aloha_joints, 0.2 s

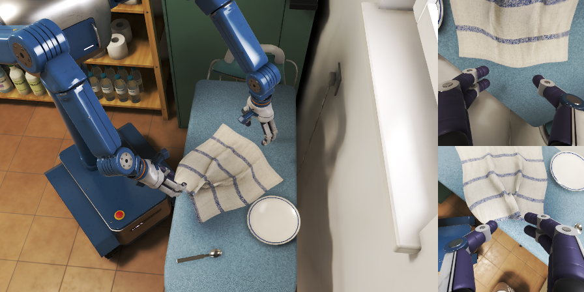R joints 124 -18 87 77 -40 -46, 613 21 984, 17 56 -81, 99 -9 14, 42, tips 0 -30 146, 12 29 146, -12 29 146. L joints 122 13 72 -9 -48 -6, 637 324 993, 1 0 -100, -100 1 -1, 69, tips 0 44 145, 12 -43 147, -12 -43 147. Torso joints 817. Camera 1171 -270 2063, -44 36 -82, 64 77 0
[2.136, 0.224, 1.264, -0.153, -0.841, -0.098, 0.55, 0.000, 0.044, 0.145, 0.012, -0.043, 0.147, -0.012, -0.043, 0.147, 2.158, -0.315, 1.527, 1.352, -0.700, -0.794, 0.33, 0.000, -0.030, 0.146, 0.012, 0.029, 0.146, -0.012, 0.029, 0.146, 0.817]

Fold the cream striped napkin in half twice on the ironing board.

[2.092, 0.205, 1.256, -0.134, -0.805, -0.095, 0.55, 0.000, 0.044, 0.145, 0.012, -0.043, 0.147, -0.012, -0.042, 0.147, 2.101, -0.329, 1.470, 1.360, -0.680, -0.787, 0.35, 0.000, -0.031, 0.146, 0.012, 0.030, 0.146, -0.012, 0.030, 0.146, 0.817]
